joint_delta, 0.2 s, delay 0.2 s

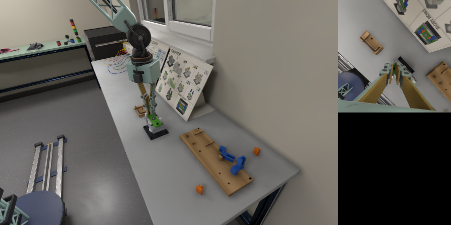R joints 8 54 90 1 36 -48, 885 -112 96, -1 1 -100, 63 -78 -1, 8. Torso joints 167. Base. Camera 696 -780 557, 32 75 -58, 89 -45 -8

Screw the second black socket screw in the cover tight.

R503500501496494881492 B500500500
